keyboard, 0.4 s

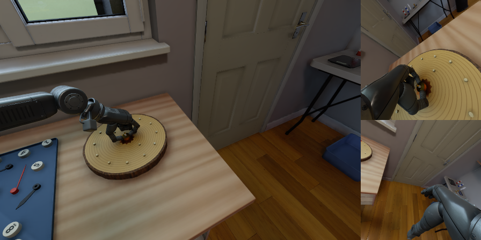R 388 101 94, 0 100 1, 5 -1 100, 96, tips 15 -12 123, 21 106 124, 4 106 125, -13 107 122, -28 104 102. L -200 429 402, -1 100 0, -81 -1 -58, 11, tips 19 -29 106, 18 -64 108, 7 -45 63, -10 -42 56, -22 -42 51. Base. Head 3 29. Camera 463, -1 65 76, 100 1 0

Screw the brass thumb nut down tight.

L> d2 e39 x11
